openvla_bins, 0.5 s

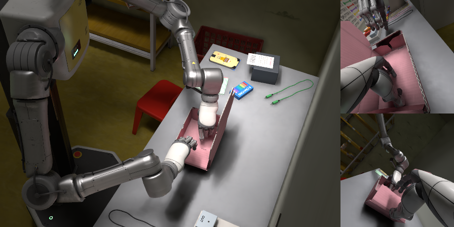R 47 145 1480, 31 20 93, 36 -93 8, 54, tips 13 16 134, 25 87 135, 6 85 135, -12 85 131. L 125 68 1672, -2 52 85, 6 -85 52, 21, tips 16 -28 122, 16 -83 126, 7 -47 81, -11 -44 71. Base. Camera 2152, 3 -67 -74

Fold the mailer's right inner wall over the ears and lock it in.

130 135 151 140 132 125 114 128 128 128 128 127 128 128 128 128 128 128 128 128 133 134 128 128 128 40 128 128 128 128 133 126 128 128 128 128 128 128 128 128 128
